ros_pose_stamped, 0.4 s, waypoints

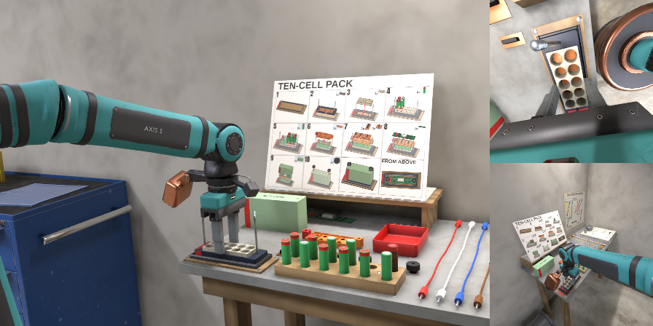R 473 185 38, -1 0 -100, -80 -61 1, 47. Base. Camera 140 -806 412, 36 91 -19, 92 -37 -7
pose: {position: {x: 0.4729, y: 0.1852, z: 0.0377}, orientation: {x: 0.896, y: -0.444, z: -0.002, w: 0.003}}
gripper: {position: 0.0473}
base: {forward: 0.0000, left: 0.0000, turn_left: 0.000}

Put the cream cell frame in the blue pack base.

pose: {position: {x: 0.4720, y: 0.1858, z: 0.0365}, orientation: {x: 0.896, y: -0.444, z: -0.002, w: 0.002}}
gripper: {position: 0.0623}
base: {forward: 0.0002, left: -0.0001, turn_left: 0.000}
